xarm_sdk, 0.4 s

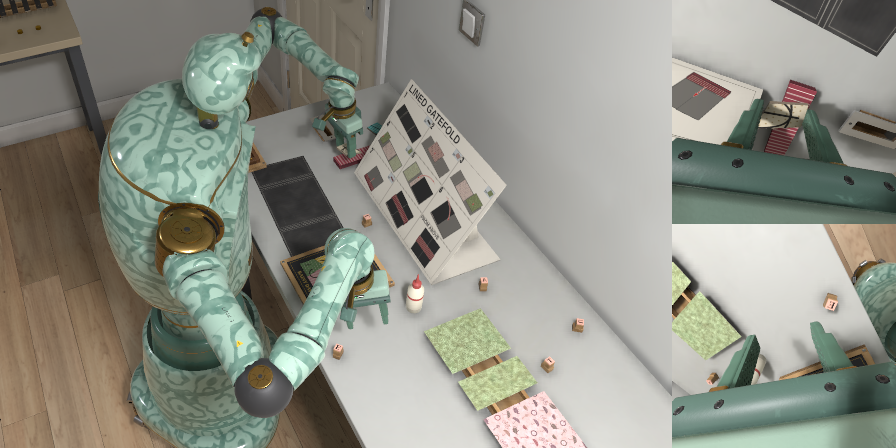R 435 -241 130, 19 0 -98, -98 -9 -19, 60. L 366 353 75, 8 4 -100, -57 82 -1, 47. Base. Camera 408 -1063 1270, -3 69 -73, 100 5 1
right.set_servo_cartesian([434.5, -241.1, 129.7, -168.8, -0.9, -84.8])
right.set_gripper_position(462)
left.set_servo_cartesian([365.7, 352.7, 74.8, -179.2, 4.7, -145.0])
left.set_gripper_position(364)
base.move(0.0, 0.0, 0.0)

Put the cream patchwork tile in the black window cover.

right.set_servo_cartesian([434.6, -241.3, 129.6, -168.8, -0.9, -84.8])
left.set_servo_cartesian([364.9, 251.1, 73.8, -179.7, 0.4, -172.0])
left.set_gripper_position(328)
base.move(0.0, 0.3, 0.0)
